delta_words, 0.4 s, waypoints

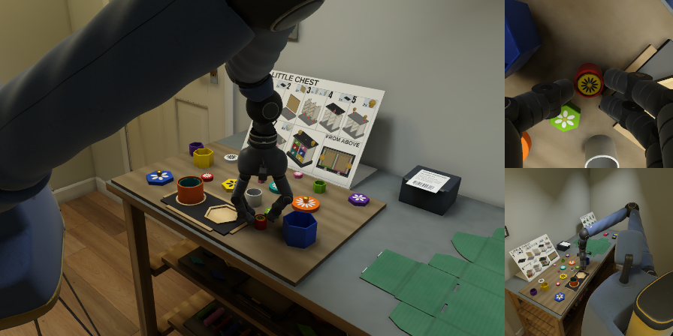R 28 499 812, 0 100 1, -100 0 7, 27, tips 0 -26 176, 15 24 178, -15 24 178. Base. Camera 545, 1 42 91, 100 -2 0

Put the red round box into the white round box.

R up 2 near 1 close 19t500505499i500495499m500495499 B500500500
